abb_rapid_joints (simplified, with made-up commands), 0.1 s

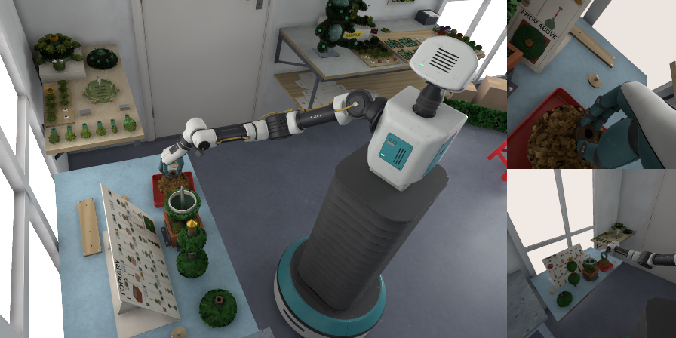R joints 27 46 60 42 -54 -1, 506 -629 119, 0 0 -100, 94 -34 0, 16, tips 15 30 124, 23 60 126, 6 62 125, -10 43 56, -22 42 51. Torso joints 296. Base. Camera 1036 241 1197, -53 -46 -71, -73 68 11
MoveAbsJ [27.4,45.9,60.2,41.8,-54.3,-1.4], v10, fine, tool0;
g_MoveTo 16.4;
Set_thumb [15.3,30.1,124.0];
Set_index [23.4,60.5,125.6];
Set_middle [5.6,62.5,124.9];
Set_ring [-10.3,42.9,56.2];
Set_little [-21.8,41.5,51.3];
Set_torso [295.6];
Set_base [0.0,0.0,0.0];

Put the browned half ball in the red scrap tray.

MoveAbsJ [27.8,45.3,58.4,41.8,-53.2,-2.5], v80, fine, tool0;
g_MoveTo 1.4;
Set_thumb [16.9,43.2,120.5];
Set_index [22.1,52.9,123.3];
Set_middle [5.5,55.6,122.1];
Set_ring [-10.5,42.8,55.9];
Set_little [-21.3,41.1,52.1];
Set_base [0.0,-0.1,0.0];
